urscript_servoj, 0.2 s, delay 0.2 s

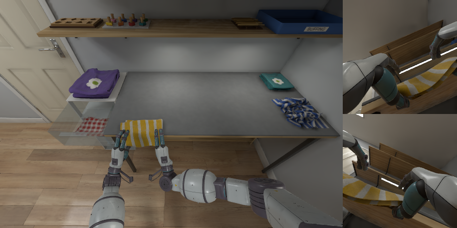R joints 45 21 -91 80 -100 -87 127, 592 76 806, 98 19 -3, 3 0 100, 64, tips 21 15 153, 30 100 155, 6 100 155. L joints 5 -1 15 84 155 -60 -148, 584 257 799, 98 -22 -3, -3 0 -100, 88, tips 21 -2 153, 30 -111 155, 6 -110 154. Torso joints 521. Base. Head 0 49. Camera 163 0 1492, 66 0 -75, 0 -100 0
servoj([0.7938, 0.3631, -1.5918, 1.3979, -1.7488, -1.5229, 2.2164]) # right
rq_move(118) # right
set_thumb([0.021, 0.015, 0.153]) # right
set_index([0.030, 0.100, 0.155]) # right
set_middle([0.006, 0.100, 0.155]) # right
servoj([0.0874, -0.0216, 0.2704, 1.4694, 2.7131, -1.0391, -2.5800]) # left
rq_move(67) # left
set_thumb([0.021, -0.002, 0.153]) # left
set_index([0.030, -0.111, 0.155]) # left
set_middle([0.006, -0.110, 0.154]) # left
set_torso([0.521])
set_base([0.000, 0.000, 0.0000])
set_head([-0.0007, 0.8497])

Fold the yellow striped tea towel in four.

servoj([0.7903, 0.3641, -1.5926, 1.4002, -1.7513, -1.5248, 2.2141]) # right
rq_move(177) # right
set_thumb([0.021, 0.024, 0.153]) # right
set_index([0.030, 0.082, 0.155]) # right
set_middle([0.006, 0.082, 0.155]) # right
servoj([0.0714, -0.0246, 0.2733, 1.4844, 2.7084, -1.0338, -2.5734]) # left
rq_move(129) # left
set_thumb([0.021, -0.016, 0.153]) # left
set_index([0.030, -0.094, 0.155]) # left
set_middle([0.006, -0.092, 0.154]) # left
set_base([0.000, 0.000, -0.0001])
set_head([-0.0002, 0.8479])
